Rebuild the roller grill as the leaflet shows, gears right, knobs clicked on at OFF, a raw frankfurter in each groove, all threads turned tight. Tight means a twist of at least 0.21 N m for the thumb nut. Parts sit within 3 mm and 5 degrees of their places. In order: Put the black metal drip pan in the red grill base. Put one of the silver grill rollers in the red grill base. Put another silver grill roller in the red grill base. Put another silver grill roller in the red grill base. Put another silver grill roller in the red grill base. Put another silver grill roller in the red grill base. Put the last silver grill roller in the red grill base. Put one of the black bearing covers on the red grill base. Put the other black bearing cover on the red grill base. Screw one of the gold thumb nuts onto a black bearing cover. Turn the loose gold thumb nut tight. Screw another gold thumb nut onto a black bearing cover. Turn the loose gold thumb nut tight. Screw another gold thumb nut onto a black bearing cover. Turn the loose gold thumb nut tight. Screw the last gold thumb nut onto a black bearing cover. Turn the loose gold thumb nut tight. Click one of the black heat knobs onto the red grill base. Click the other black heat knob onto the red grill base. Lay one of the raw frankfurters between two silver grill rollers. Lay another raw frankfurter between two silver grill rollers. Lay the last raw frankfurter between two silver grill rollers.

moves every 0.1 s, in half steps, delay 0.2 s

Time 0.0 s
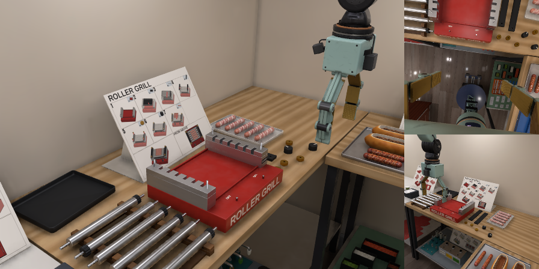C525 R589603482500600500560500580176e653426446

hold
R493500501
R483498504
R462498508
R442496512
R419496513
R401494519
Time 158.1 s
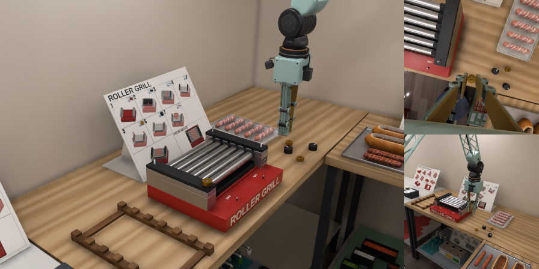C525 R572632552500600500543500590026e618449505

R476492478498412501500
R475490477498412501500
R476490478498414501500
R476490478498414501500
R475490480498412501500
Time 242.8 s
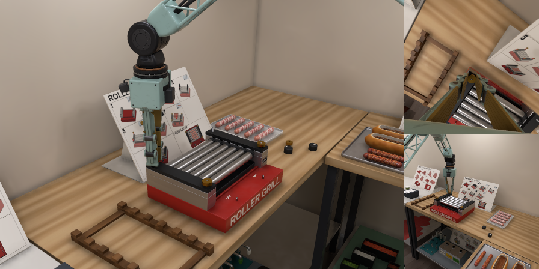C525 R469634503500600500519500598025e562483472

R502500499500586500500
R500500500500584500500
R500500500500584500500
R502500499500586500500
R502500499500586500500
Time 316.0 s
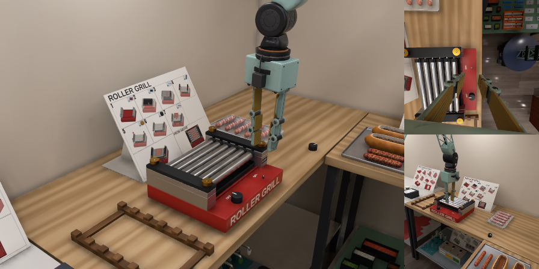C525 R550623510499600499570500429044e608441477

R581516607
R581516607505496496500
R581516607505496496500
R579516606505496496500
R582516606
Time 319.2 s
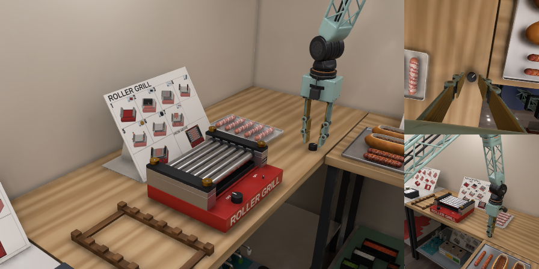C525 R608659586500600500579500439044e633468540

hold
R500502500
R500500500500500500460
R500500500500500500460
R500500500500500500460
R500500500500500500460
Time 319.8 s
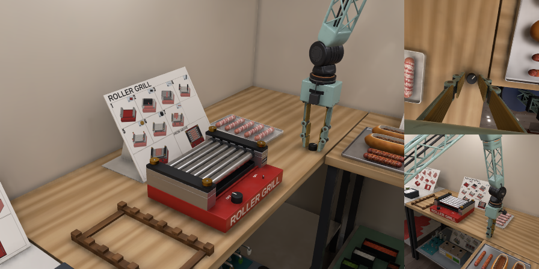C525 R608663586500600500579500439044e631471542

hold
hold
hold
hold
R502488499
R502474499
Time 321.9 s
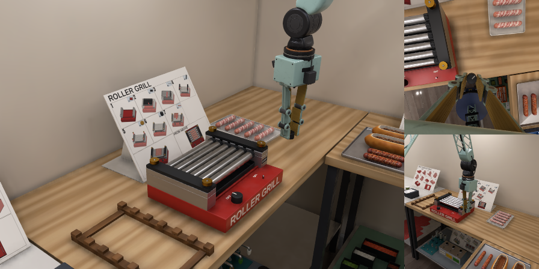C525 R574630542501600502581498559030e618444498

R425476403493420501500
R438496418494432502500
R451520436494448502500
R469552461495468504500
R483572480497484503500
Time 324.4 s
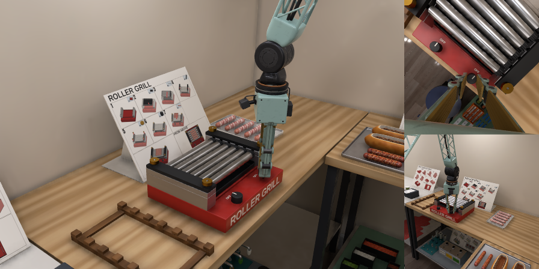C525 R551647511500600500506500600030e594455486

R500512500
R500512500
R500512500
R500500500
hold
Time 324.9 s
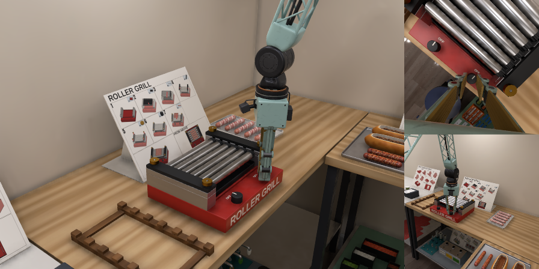C525 R551650511500600500506500600030e592457487

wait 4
R500502500
R500504500
R500508500
R500512500
R500514500
R500516500
hold
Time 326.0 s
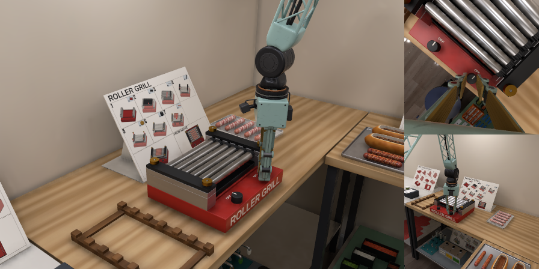C525 R551650511499600500506500600030e592457487

hold
R500512500
R500510500
R500506500
R500500500
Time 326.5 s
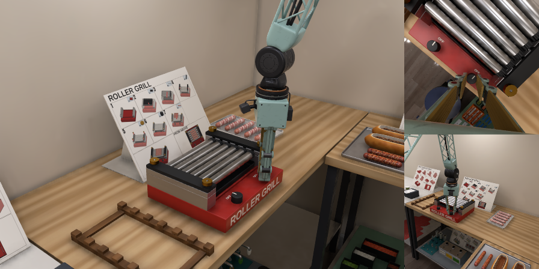C525 R551650511499600500506500600030e592457487

R500498500
R500496500
hold
hold
R500500500
hold
hold
hold
R500500500500500500514
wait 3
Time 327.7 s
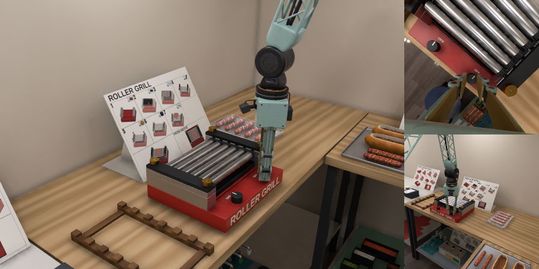C525 R551650511499600500506500600030e592457487

hold
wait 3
R500486500
R500470500
R500444500
R500426500
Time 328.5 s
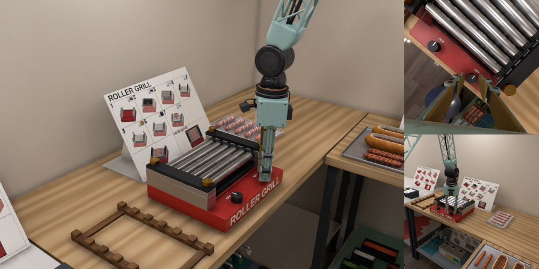C525 R551648511500600500506500600044e592456487

R501408502
R502404509499502498506
R503420529499504498500
R508446553499510498517
R512480585499516498500
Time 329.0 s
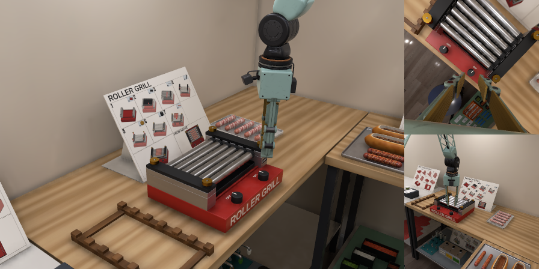C525 R551629512499600501507500600044e605444480

R515504608499520498516
R517522625499522498500
R520528628502522499516
R521530629503522500500
R521530629504524499516
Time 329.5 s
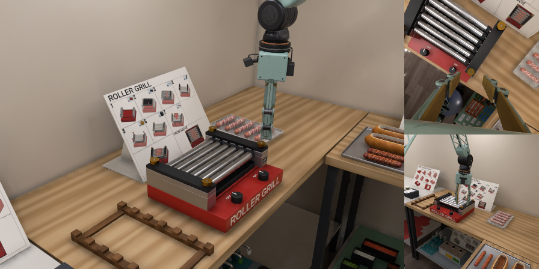C525 R554624533500600499520501598073e611445491

R521528632504524499500
R519530631504524499515
R521530629506524500500
R521530629506524500515
R520528628506524500500
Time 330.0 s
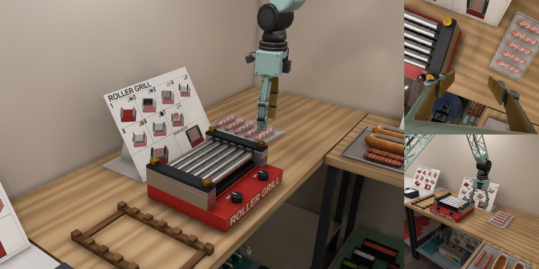C525 R560631567500600497540502592107e612457513

R520530628506522500512
R517536619506520500500
R517542606506520500504
R512548579506514500500
R508550553506510500500
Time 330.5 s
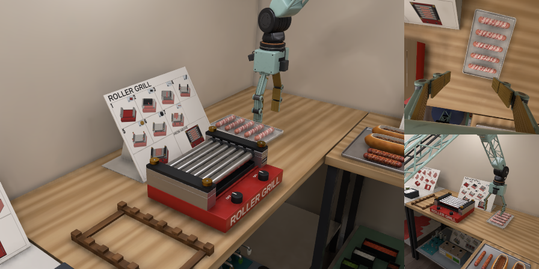C525 R565638599500600497558502582131e615472533

R502542524
R502530509
R500514500506500500500
hold
hold
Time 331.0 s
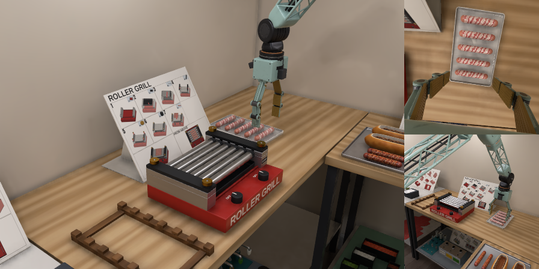C525 R567649611500600499564501577135e615483542

R500500500
hold
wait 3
R500508500
R500518500
R497534500
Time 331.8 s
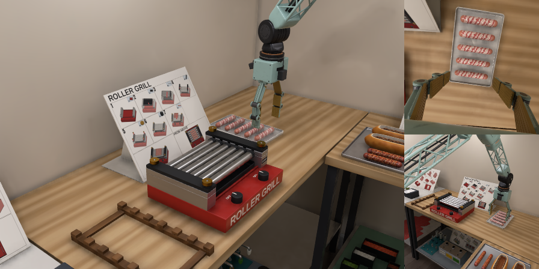C525 R567650611500600500564500577135e614482541

R497542500
R499546498
R500542500
R500530500
R500520500
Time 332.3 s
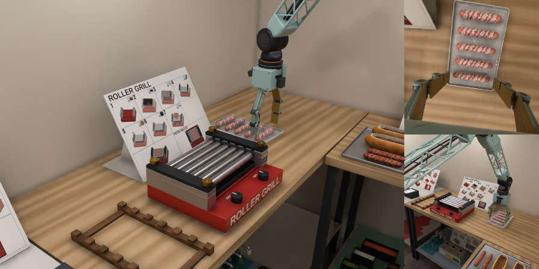C525 R566658611500600500564500577135e612488544

R502508499
hold
hold
R500500500500500500485
hold
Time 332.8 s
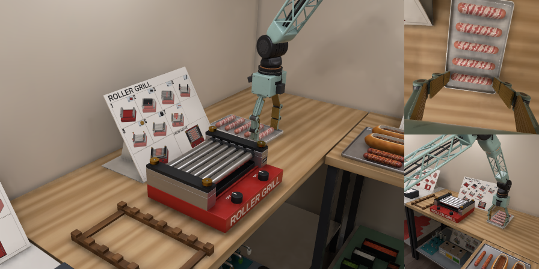C525 R566663611500600500564500577135e611491546

hold
hold
hold
hold
R498488501
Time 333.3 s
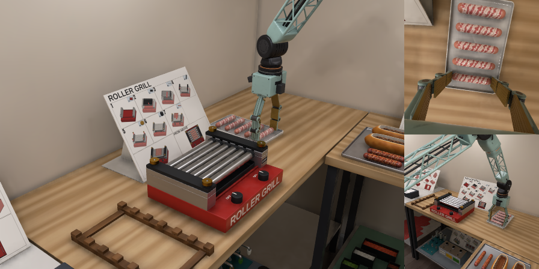C525 R567663611500600500564500577123e611491546

R500474500
R500448500
R500428500
R500406500
R500396497
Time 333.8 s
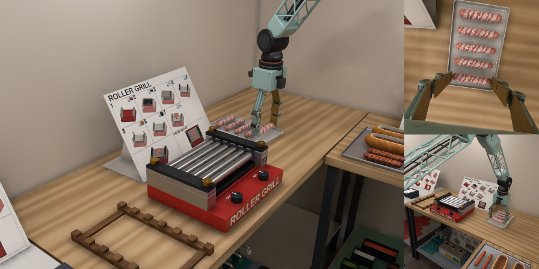C525 R566655611500600500564500577123e613487544

R494402484
R486416468
R474440441
R463462416499498498500
R455478394
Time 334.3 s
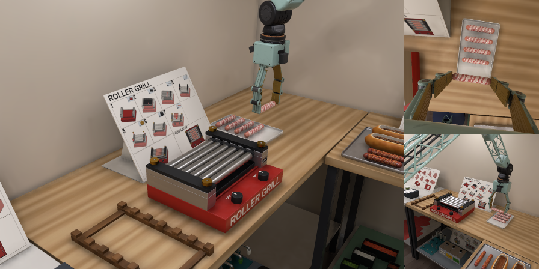C525 R565631607499600501564500577123e617472534

R450488382
R447492379497498500500
R449494378
R450494380497496500500
R449494378
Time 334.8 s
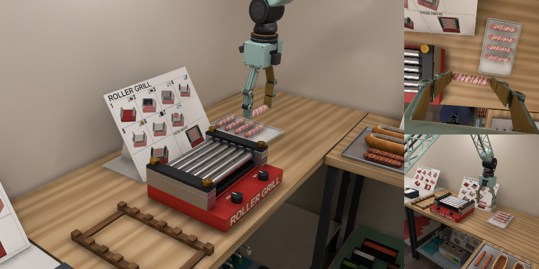C525 R554627582500600502563499577123e611461517

R447492379
R449492378494498500500
R446492378
R446494378496496501500
R447494379
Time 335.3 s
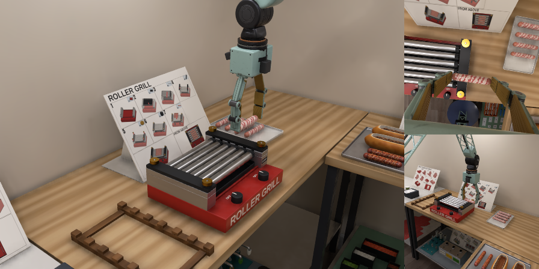C525 R539625547500600502561499579123e604454499

R450496380
R454502390496498501500
R458512402
R469526429
R480534454496498501500
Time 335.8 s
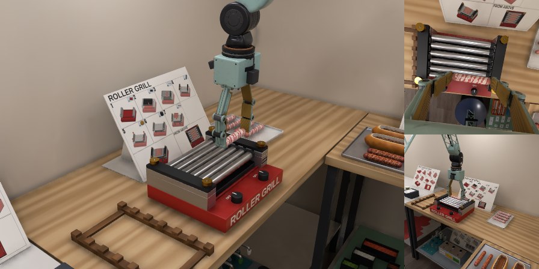C525 R527624520500600502560499580123e596451481

R489534478
R496526493
R500514500
hold
hold
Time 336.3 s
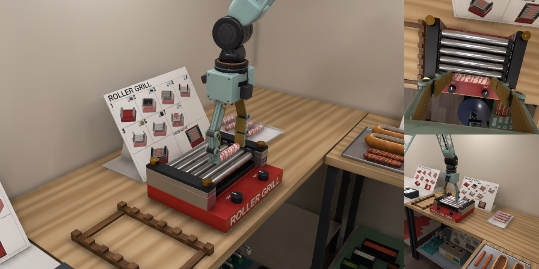C525 R522632509500600500559500581123e589455477

hold
hold
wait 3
R500506500
R497512500
R497522500
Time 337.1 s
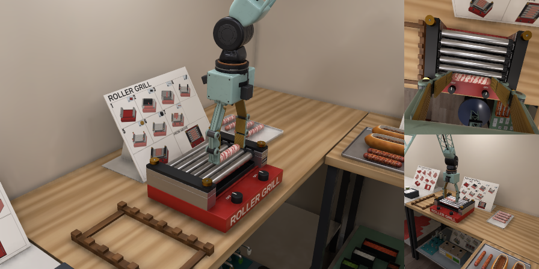C525 R522632509499600500559500581123e589455478

R499526498
R500526500
R500520500
R500510500
hold
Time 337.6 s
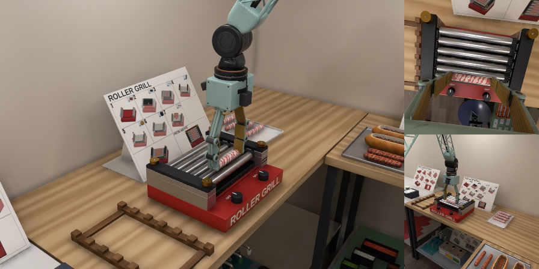C525 R522637509500600500559500581123e586458479

hold
hold
R500502500500500500513
hold
hold
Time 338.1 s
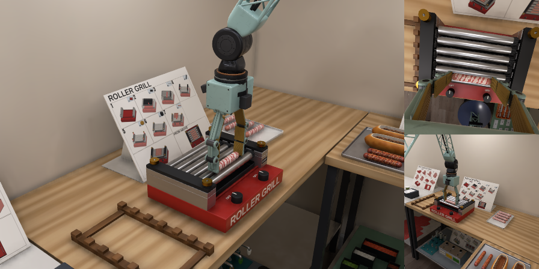C525 R522638509500600500559500581123e586459479

hold
hold
hold
hold
hold
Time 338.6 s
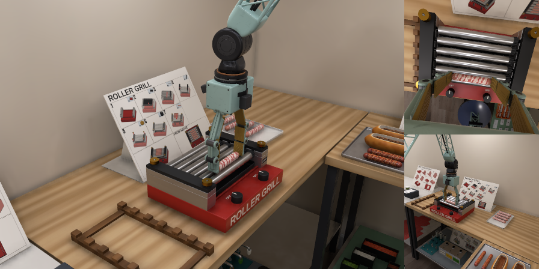C525 R522638509500600500559500580123e586459479

hold
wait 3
R500488500
R501476502
R502456506
R505448515
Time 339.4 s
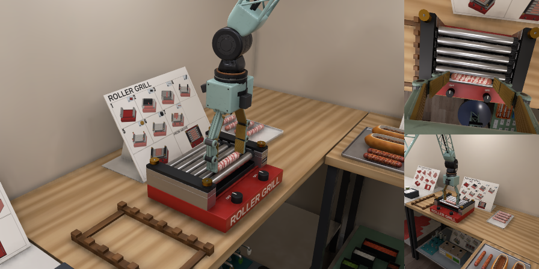C525 R522637509500600500559500581136e586458479

R511446535
R518456558499502498500
R527478584
R531498605
R537508618502502499500
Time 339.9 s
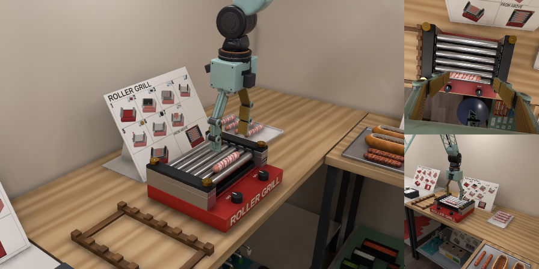C525 R525625518499600500560500580136e594452480

R537512621
R540512621502502499500
R540514621
R538514622503502500500
R537512621
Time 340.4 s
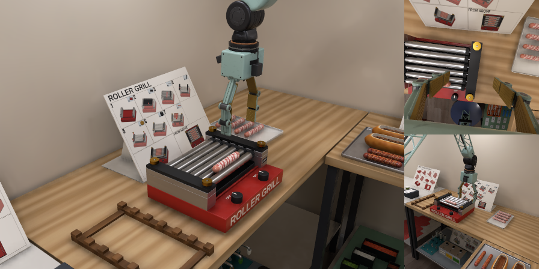C525 R535627548500600498561501579136e599457497

R538512622504504499500
R540512621
R538514622
R538512622506502500500
R537514621
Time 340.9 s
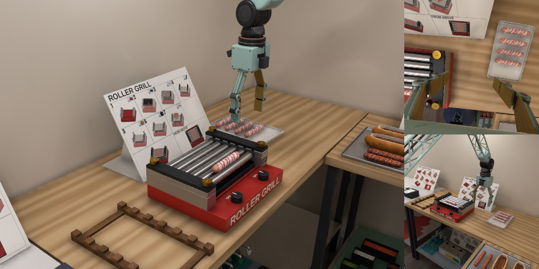C525 R545630579500600498562502578136e605465516

R537514618
R536518614504502499500
R532526602
R525542579506502500500
R514556554
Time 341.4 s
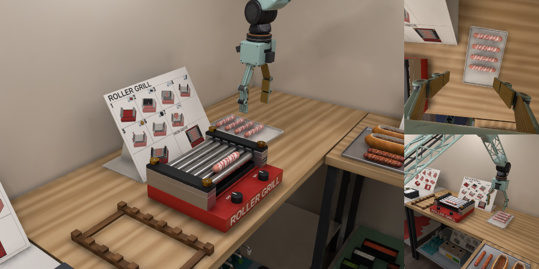C525 R554633609500600498563501577136e611476534

R508564528
R502560512
R500546500
R499530498503500500500
hold
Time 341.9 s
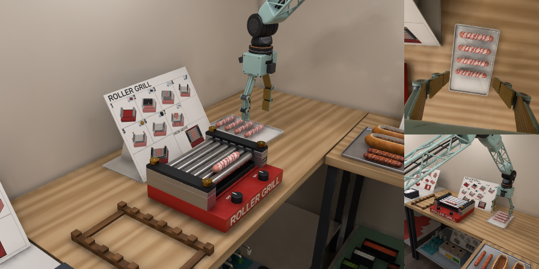C525 R558646619500600499564501577136e611489544

R497506500
hold
hold
hold
hold
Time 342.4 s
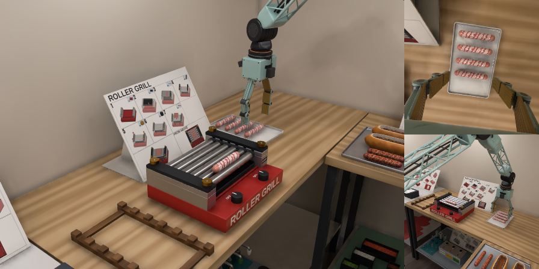C525 R557650619500600500564500577136e610491545

hold
R502508499
R500518497
R500532497
R499540498
R499544498
R499542498
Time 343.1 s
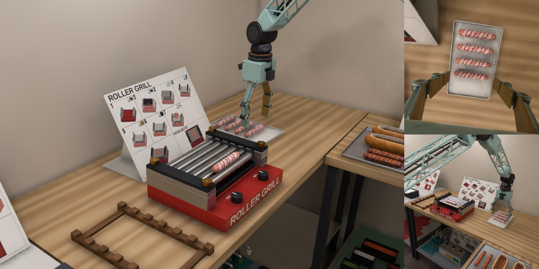C525 R557652619500600500564500577136e609492545

R500530500
R500518500
R500508500
hold
hold
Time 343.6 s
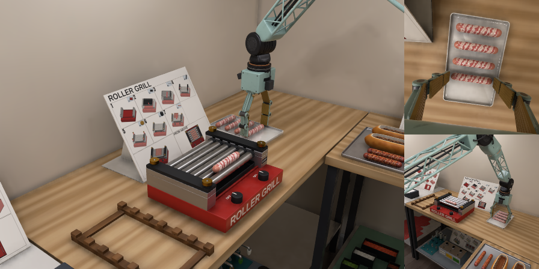C525 R557662619500600500564500577136e607498548

R500500500500500500484
hold
hold
hold
hold
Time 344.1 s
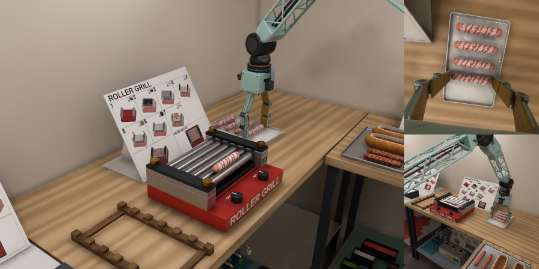C525 R557663619500600500564500577132e607498548

hold
hold
hold
R500490500
R500474500
R500448500
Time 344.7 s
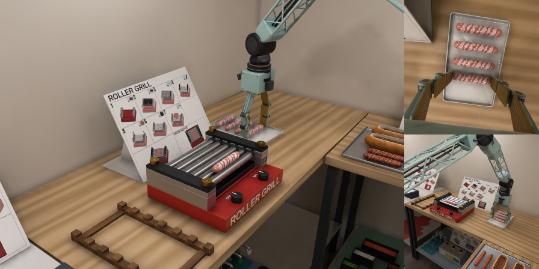C525 R557662619500600500564500577123e607498548

R500424500
R500404500
R500394497
R494402484
R486416465
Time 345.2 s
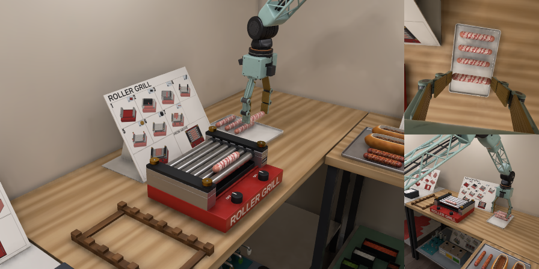C525 R557645618500600501564500577123e610488543

R474442438
R466462414
R458478392499498498500
R453488380
R452492376497496500500
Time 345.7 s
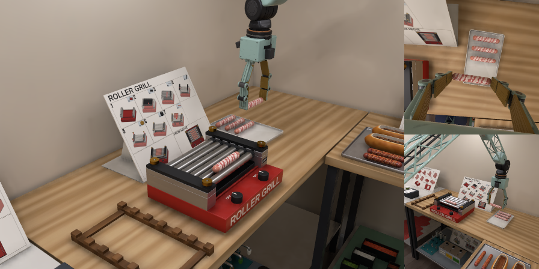C525 R552628604500600501564500577123e611474531

R452492376
R453492377
R452492376496498498500
R452494376
R452494376
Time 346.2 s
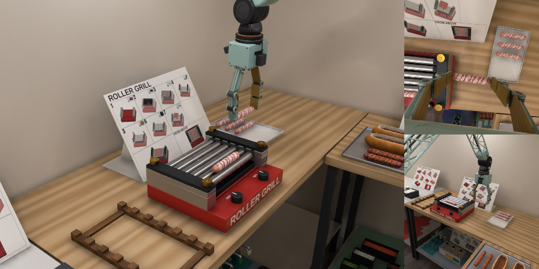C525 R539626572500600502562499578123e604463513

R452494376496496501500
R450494377
R452492376
R453494377497498500500
R457502387
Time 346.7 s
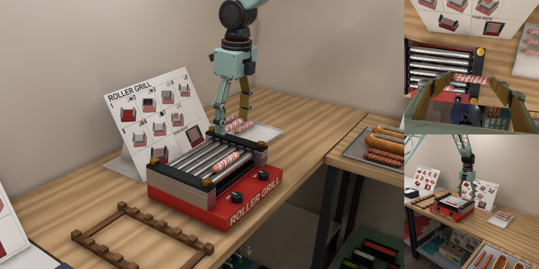C525 R527624540500600502561499579123e597457494

R461512402496498501500
R470524428
R480532452496498501500
R491532477
R496526493
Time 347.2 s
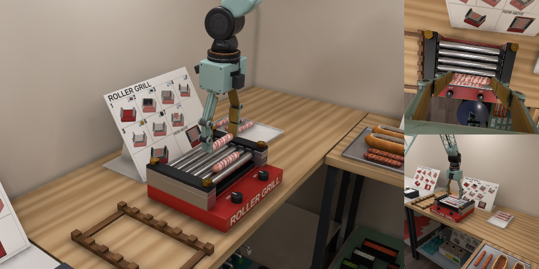C525 R517626516500600502560499580123e590455479

R501514502
R501506502
hold
hold
hold
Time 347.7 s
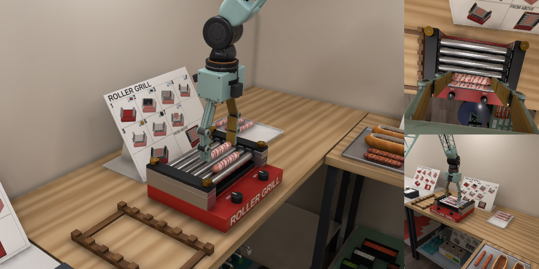C525 R516632513500600500559500580123e586458479

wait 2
R500504500
R500510500
R497520500
R497526500
R500526500
R502520499
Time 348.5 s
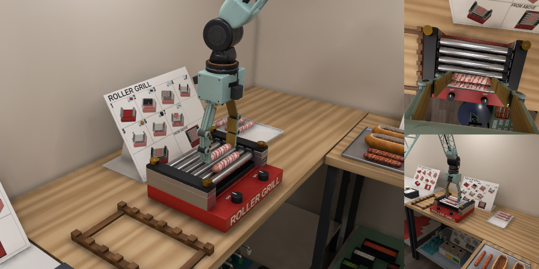C525 R516634513500600500559500580123e585460480

R500510500
hold
hold
hold
hold
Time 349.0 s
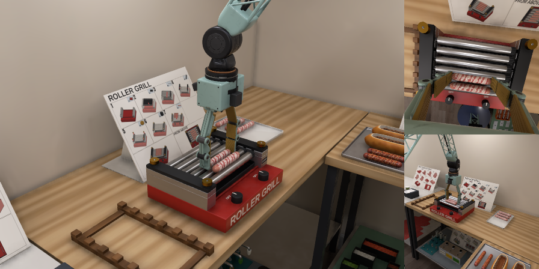C525 R516638513500600500559500580123e583462481

R500500500500500500513
hold
hold
hold
hold
hold
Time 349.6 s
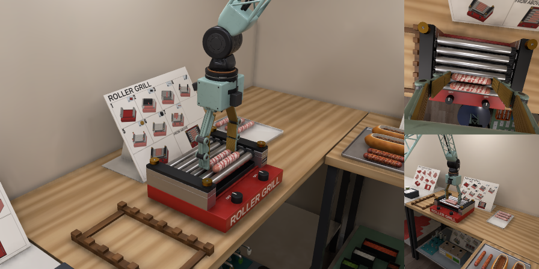C525 R516638513500600500559500580136e583462481

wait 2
R500488500
R501476502
R502456506
R505448515
R510446536
R518456561
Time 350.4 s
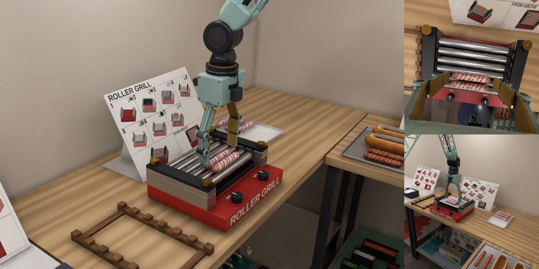C525 R516633514499600500559500580136e586459480

R525480589499502498500
R530498609
R531510620
R535512625502502499500
R537512624
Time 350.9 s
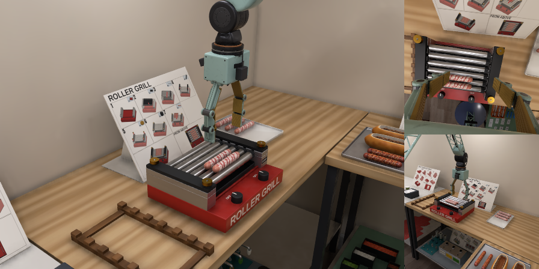C525 R521625531500600500560501580136e593457488

R534512623503504500500
R535514625
R535514625
R536514622504502499500
R534512623
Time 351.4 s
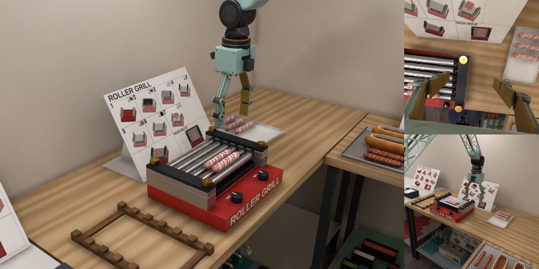C525 R530628563500600498562501579136e598464508

R534514623
R534512623504502502500
R533514625
R534514623504504499500
R533518616
